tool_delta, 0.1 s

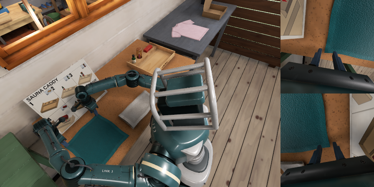R -352 840 506, 6 100 -4, -83 7 56, 36. L -492 839 307, 5 100 -3, 82 -6 -57, 36. Base. Camera 883, -4 79 61, 100 5 0

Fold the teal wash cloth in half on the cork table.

R500500503500500500500 L500500502 B500500500
